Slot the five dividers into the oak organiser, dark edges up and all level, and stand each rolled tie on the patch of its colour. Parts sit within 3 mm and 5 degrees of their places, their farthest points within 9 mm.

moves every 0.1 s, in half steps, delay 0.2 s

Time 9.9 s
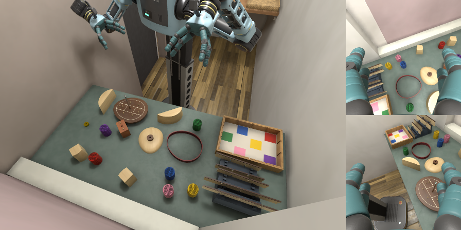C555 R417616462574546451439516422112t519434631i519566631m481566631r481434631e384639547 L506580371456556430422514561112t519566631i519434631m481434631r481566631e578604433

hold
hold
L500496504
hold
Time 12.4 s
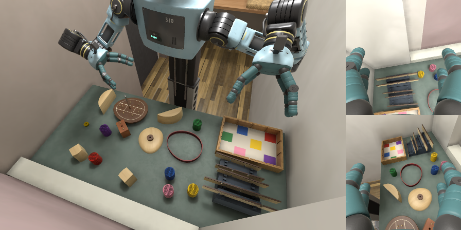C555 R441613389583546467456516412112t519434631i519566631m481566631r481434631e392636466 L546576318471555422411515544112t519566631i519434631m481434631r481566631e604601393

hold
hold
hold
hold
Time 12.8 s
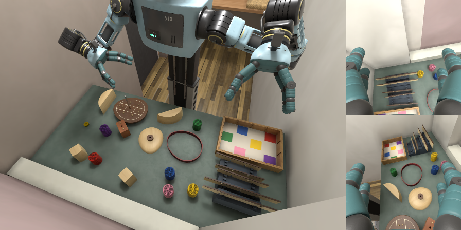C555 R441613388583546467456516412112t519434631i519566631m481566631r481434631e392636465 L546577317471556422411514544112t519566631i519434631m481434631r481566631e604601393

hold
hold
hold
hold
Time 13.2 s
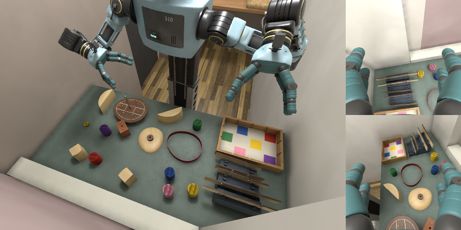C555 R441613389582546467456516412112t519434631i519566631m481566631r481434631e392636466 L546577318471555422411515544112t519566631i519434631m481434631r481566631e604601393

hold
R490504502504506502500t500511500i500490500m500490500r500510500 L508504504502498500500t500489500i500511500m500511500r500489500
R476512502510514504500t500512500i500488500m500488500r500512500 L516512506506498502500t500488500i500512500m500512500r500488500
R452526497522530508500t500511500i500489500m500489500r500511500 L528524506512496504500t500489500i500511500m500511500r500489500
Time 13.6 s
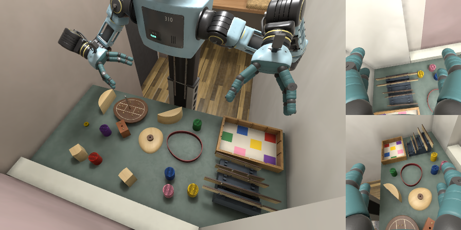C555 R441613388582546467456516412112t519435631i519565631m481565631r481435631e391636466 L546577317471556422411514544112t519566631i519434631m481434631r481566631e604601393

R428540493532544513500t500511499i500490499m500490499r500510499 L538534505516494506500t500489500i500511500m500511500r500489500
R408552488542560517500t500511500i500490500m500490500r500511500 L550546505522490506500t500489500i500511500m500511500r500489500
R394560486546572521500t500511500i500489500m500489500r500511500 L560556505526488506500t500489500i500511500m500511500r500489500
R390562486548580523500t500505500i500490500m500490500r500504500 L570566509532486507500t500500499i500501500m500501500r500499500
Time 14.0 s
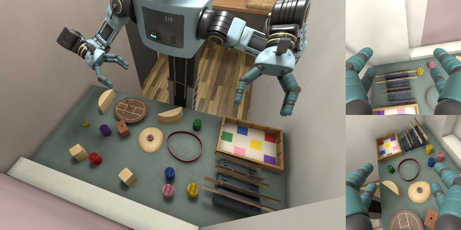C555 R431619387572556459438526426081t519453631i519550631m481550631r481451631e388634471 L551582318471561426410509542081t519547631i519451632m481451632r481549632e604604396

R390564486546584525500t500504500i500496500m500496500r500504500e474468528 L576574513534484509500t500492500i500513500m500513500r500487500
R392562486540586527500i500497500m500497500r500504500e480474520 L580578517538482509500t500497500i500504500m500504500r500496500
R394560484536588529500t500505500i500494500m500494500r500508500 L578580521538480507500
R398560486529590531500t500501500i500498500m500498500r500503500 L574578523536480505500i500499499m500499499r500501499
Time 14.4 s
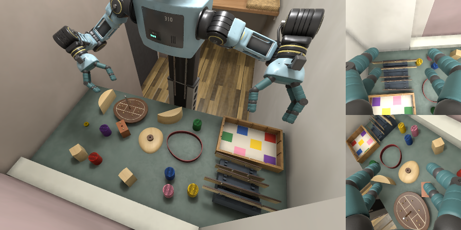C555 R416628384548573451413531461067t519459631i519542631m481542631r481456631e384629476 L561592319473570434407499537066t519541631i519459632m481459632r481541632e604609401

R400558486523590534500t500505499i500493499m500493499r500507499 L568572525534482505500
R406554486517588536500t500498500i500501500m500501500r500499500 L558564523530484505500
R414550488511582536500t500498500e502506474 L548554523526486502500
R432540491507568532500r500497500 L536542517520488500500
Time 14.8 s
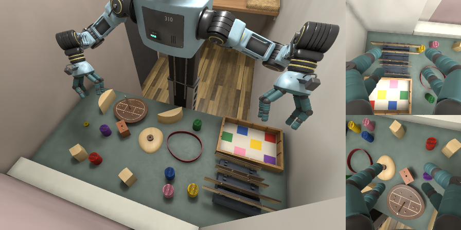C555 R399638381511586450402518510058t519463631i519537631m481537631r481463631e382626476 L573604322477581446404490526064t519540631i519460631m481460631r481540631e603612405

R450528495504550524500i500502500m500502500 L524530512514490500500e504498514
R472514498500530516500 L514518508
hold
R494502502 L502502506
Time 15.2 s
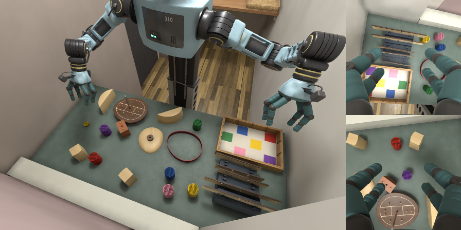C555 R388645380480588456410502544063t519460631i519540631m481540631r481460631e382627472 L579611324479586454403486519064t519540631i519460631m481460631r481540631e604613407

hold
hold
R500500502
hold
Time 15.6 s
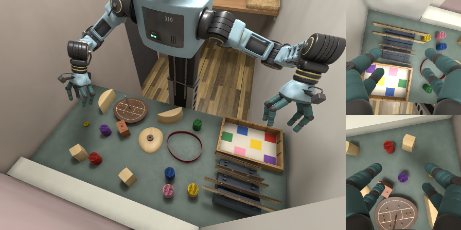C555 R386645380476587456412500548063t519460631i519540631m481540631r481460631e383627472 L579612325479586454403486517064t519540631i519460631m481460631r481540631e604613408

hold
R500500506
L498496506
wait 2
R500498504 L500498504
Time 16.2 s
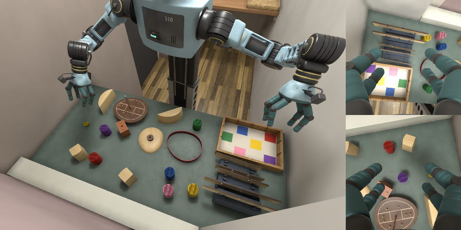C555 R386645380476587456412500548063t519460631i519540631m481540631r481460631e383627473 L579612325479586454403486517064t519540631i519460631m481460631r481540631e604613408

hold
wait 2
L498510502502496502500t500488500i500512500m500512500r500488500
L498526500504488506500
L494554496508474512500t500488500i500512500m500512500r500488500
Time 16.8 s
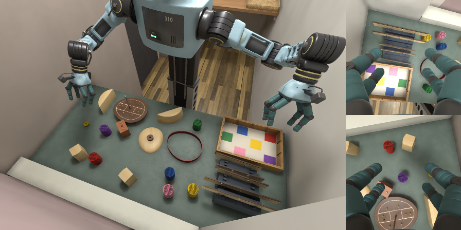C555 R386645380476587456412500548063t519460631i519540631m481540631r481460631e383627473 L579613325479587454402485516054t519534631i519464631m481464631r481536631e604613408

L494582492510462518500t500488500i500512500m500512500r500488500
R500500502 L490614488512446524500t500488500i500512500m500512500r500488500
L490638484513436530500t500494500i500510500m500510500r500490500
L488656484515428532500t500496500i500505500m500505500r500495500
